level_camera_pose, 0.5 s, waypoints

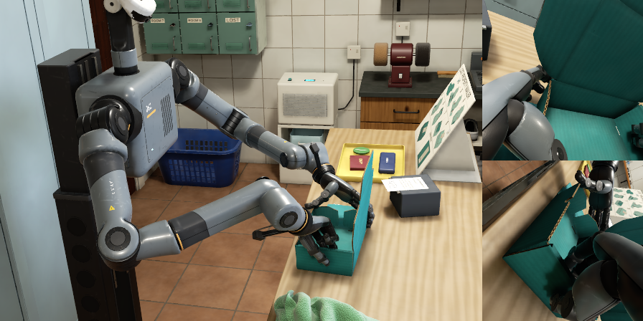R 161 806 1270, 44 89 -13, 35 -4 94, 16, tips 17 34 122, 25 68 124, 6 66 124, -13 41 62. L 216 795 1453, -28 48 -83, -96 -18 21, 96, tips 12 36 106, 32 -129 106, 6 -131 107, -20 -130 104. Base. Camera 1688, -2 39 92, 100 5 0
R540701568544589487535496594016t500500500i500500500m500500500r500500500 L554699613472548417404482521096t500500500i500500500m500500500r500500500 B500500500

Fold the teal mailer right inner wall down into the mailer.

R540702566544589485535498594000t502517494i499488497m500491496r500500498 L554700613473548417404483522096t500498501i500499500
